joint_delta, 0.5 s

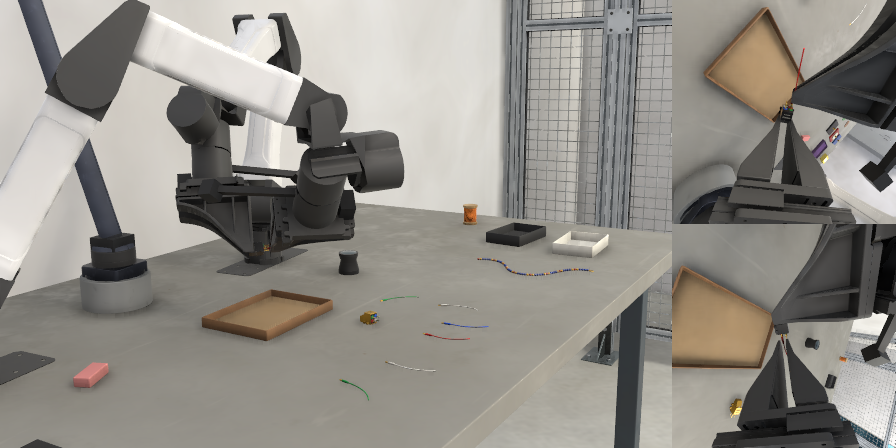R joints 43 32 83 61 41 7, 242 55 99, -48 58 -65, -40 52 76, 7. L joints 76 -23 140 28 104 -73, 205 45 95, 36 -48 -80, 46 -65 60, 10. Camera 811 -825 340, -46 86 -20, 88 47 -2

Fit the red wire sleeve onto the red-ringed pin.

R499504479518500495508 L500500500500500500490
